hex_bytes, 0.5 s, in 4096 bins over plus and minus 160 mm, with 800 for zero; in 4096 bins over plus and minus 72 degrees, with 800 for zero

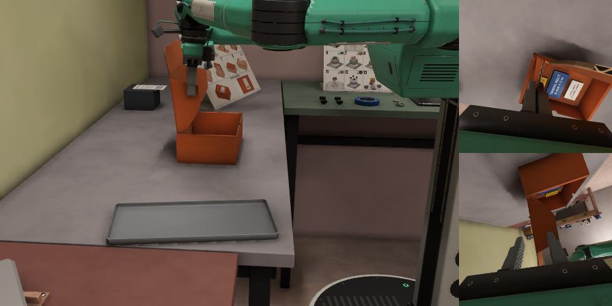R -106 274 1589, -4 46 -89, 99 -13 -11, 40. L -94 274 1293, -6 100 -2, -4 2 100, 2. Base. Camera 465, 0 32 95, 100 -1 0

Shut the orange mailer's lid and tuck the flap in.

7257BCA707E67FB80FA29800800800800800800FFF800800800
